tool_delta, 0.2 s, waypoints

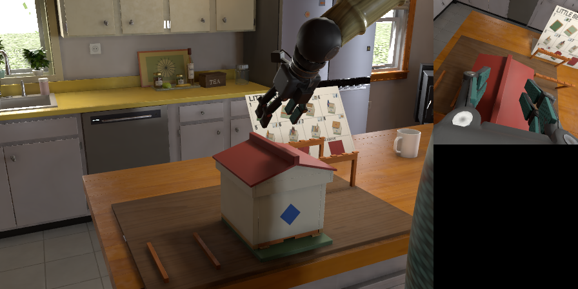R 142 242 987, -25 78 57, 92 1 40, 70. Base. Camera 567, 0 30 95, 100 1 0

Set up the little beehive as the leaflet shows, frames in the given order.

R483499442499499500501 B500500500
